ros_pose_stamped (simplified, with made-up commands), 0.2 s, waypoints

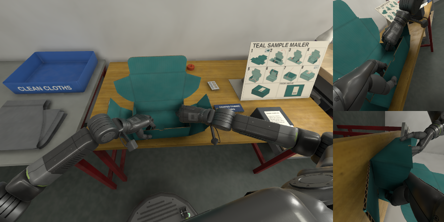R 474 -238 35, 80 -12 -58, 14 99 0, 0, tips 12 40 124, 24 52 126, 7 51 124, -10 43 56, -22 42 51. L 403 -44 39, 0 -19 -98, -54 83 -16, 0, tips 34 -45 118, 26 -61 121, 5 -44 112, -12 -106 122, -28 -104 102. Base. Head -17 48. Camera 95 -24 572, 59 -20 -78, -30 -95 2
right_pose: {position: {x: 0.4735, y: -0.2383, z: 0.0350}, orientation: {x: 0.064, y: 0.887, z: -0.034, w: 0.456}}
right_gripper: {position: 0.0000}
right_thumb: {thumb_x: 0.0117, thumb_y: 0.0397, thumb_z: 0.1237}
right_index: {index_x: 0.0241, index_y: 0.0525, index_z: 0.1260}
right_middle: {middle_x: 0.0071, middle_y: 0.0509, middle_z: 0.1236}
right_ring: {ring_x: -0.0104, ring_y: 0.0430, ring_z: 0.0560}
right_little: {little_x: -0.0222, little_y: 0.0422, little_z: 0.0508}
left_pose: {position: {x: 0.4034, y: -0.0435, z: 0.0389}, orientation: {x: 0.279, y: -0.956, z: 0.090, w: 0.027}}
left_gripper: {position: 0.0000}
left_thumb: {thumb_x: 0.0337, thumb_y: -0.0450, thumb_z: 0.1180}
left_index: {index_x: 0.0262, index_y: -0.0606, index_z: 0.1215}
left_middle: {middle_x: 0.0052, middle_y: -0.0440, middle_z: 0.1121}
left_ring: {ring_x: -0.0124, ring_y: -0.1055, ring_z: 0.1220}
left_little: {little_x: -0.0281, little_y: -0.1039, little_z: 0.1025}
base: {forward: 0.0000, left: 0.0000, turn_left: 0.000}
head: {pan: -0.303, tilt: 0.835}

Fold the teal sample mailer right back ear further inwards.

right_pose: {position: {x: 0.4706, y: -0.2389, z: 0.0248}, orientation: {x: 0.060, y: 0.889, z: -0.034, w: 0.453}}
right_thumb: {thumb_x: 0.0201, thumb_y: 0.0760, thumb_z: 0.1036}
right_index: {index_x: 0.0180, index_y: 0.0314, index_z: 0.1152}
right_middle: {middle_x: 0.0043, middle_y: 0.0362, middle_z: 0.1148}
right_ring: {ring_x: -0.0105, ring_y: 0.0432, ring_z: 0.0560}
right_little: {little_x: -0.0216, little_y: 0.0417, little_z: 0.0511}
left_pose: {position: {x: 0.4036, y: -0.0443, z: 0.0643}, orientation: {x: 0.279, y: -0.955, z: 0.091, w: 0.026}}
left_gripper: {position: 0.0249}
left_thumb: {thumb_x: 0.0194, thumb_y: -0.0245, thumb_z: 0.1237}
left_index: {index_x: 0.0242, index_y: -0.0739, index_z: 0.1246}
left_middle: {middle_x: 0.0042, middle_y: -0.0616, middle_z: 0.1214}
left_ring: {ring_x: -0.0124, ring_y: -0.1065, ring_z: 0.1220}
left_little: {little_x: -0.0281, little_y: -0.1041, little_z: 0.1023}
base: {forward: 0.0000, left: 0.0001, turn_left: 0.001}
head: {pan: -0.301, tilt: 0.835}
